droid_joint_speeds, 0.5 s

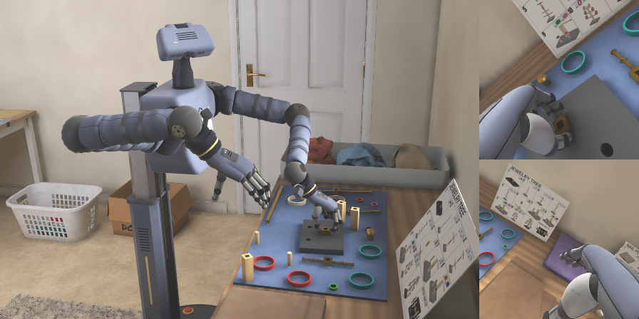R joints 52 116 -42 97 123 -66 -12, 374 -551 387, -1 15 -99, 100 4 0, 96, tips 15 -12 123, 21 106 124, 4 106 125, -13 107 122, -28 104 102. L joints 78 10 -109 93 38 -75 103, 529 -37 46, 0 0 -100, -100 -6 0, 24, tips 15 -26 125, 24 -65 126, 6 -65 126, -10 -40 66, -21 -39 60. Torso joints 719. Base. Camera 655 -1616 892, -24 91 -35, 97 24 -4

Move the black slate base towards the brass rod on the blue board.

[0.00, 0.00, 0.00, 0.00, 0.00, 0.00, 0.00, 0.00, 0.000, 0.000, 0.000, 0.000, 0.000, 0.000, 0.000, 0.000, 0.000, 0.000, 0.000, 0.000, 0.000, 0.000, 0.000, 0.00, 0.00, 0.00, 0.00, 0.00, 0.00, 0.00, 0.95, 0.010, -0.088, -0.041, -0.007, 0.036, -0.017, -0.002, 0.033, -0.018, 0.000, 0.001, -0.011, 0.001, -0.002, -0.010, 0.000, 0.000, 0.000, 0.000]
